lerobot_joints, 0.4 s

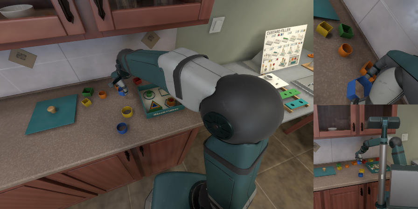R joints -44 13 97 33 -5, 466 405 990, 4 -4 -100, 67 74 0, 28, tips 15 16 124, 15 74 125, 7 44 71. Torso joints 478. Base. Head 6 50. Camera 17 181 1426, 64 7 -76, 11 -99 0
{"j1.pos": -43.7, "j2.pos": 13.1, "j3.pos": 96.6, "j4.pos": 33.1, "j5.pos": -5.1, "grip.pos": 29, "thumb_x.pos": 15.1, "thumb_y.pos": 15.9, "thumb_z.pos": 124.4, "index_x.pos": 14.7, "index_y.pos": 73.5, "index_z.pos": 125.1, "middle_x.pos": 6.7, "middle_y.pos": 43.7, "middle_z.pos": 71.4, "t1.pos": 478.1, "forward.pos": 0.0, "left.pos": 0.0, "turn_left.pos": 0.0, "pan.pos": 6.1, "tilt.pos": 49.7}

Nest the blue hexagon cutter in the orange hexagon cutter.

{"j1.pos": -36.0, "j2.pos": 2.8, "j3.pos": 109.5, "j4.pos": 30.6, "j5.pos": -5.1, "grip.pos": 25, "thumb_x.pos": 15.0, "thumb_y.pos": 17.8, "thumb_z.pos": 124.2, "index_x.pos": 14.9, "index_y.pos": 71.0, "index_z.pos": 125.7, "middle_x.pos": 6.6, "middle_y.pos": 43.7, "middle_z.pos": 71.3, "t1.pos": 478.1, "forward.pos": 0.1, "left.pos": 0.0, "turn_left.pos": 0.0, "pan.pos": 6.1, "tilt.pos": 49.7}
